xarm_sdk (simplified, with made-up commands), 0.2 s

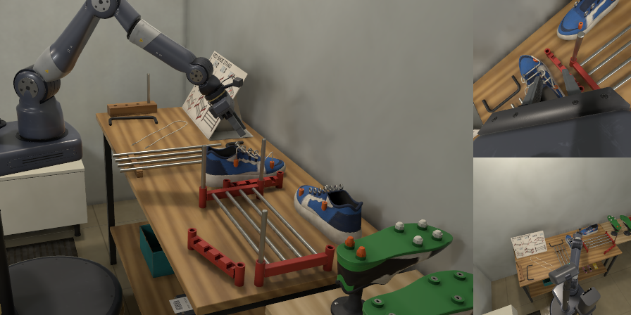R 538 -453 199, 47 -37 -80, -60 -80 2, 42. Base. Camera -407 -1671 765, 56 73 -39, 81 -59 5
arm.set_servo_cartesian([538.4, -453.5, 199.0, 178.9, -37.0, -36.5])
arm.set_gripper_position(325)
base.move(0.0, 0.0, 0.0)

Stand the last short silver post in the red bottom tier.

arm.set_servo_cartesian([544.9, -388.4, 198.2, 179.0, -36.4, -31.1])
base.move(0.0, -0.1, 0.0)
